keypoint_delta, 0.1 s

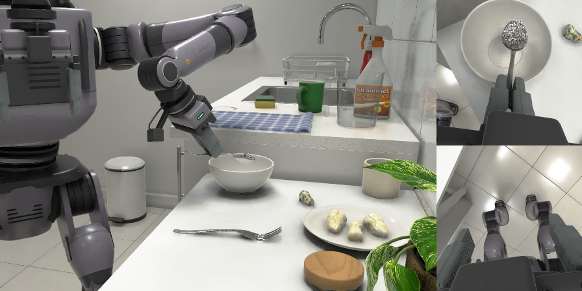R -280 117 687, 0 100 0, -86 0 -51, 94. L -8 235 904, 49 79 37, 60 0 -80, 9. Camera 349, 0 24 97, 100 -1 0

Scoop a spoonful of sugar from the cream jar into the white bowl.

R500500500 L510484512469520487479520474
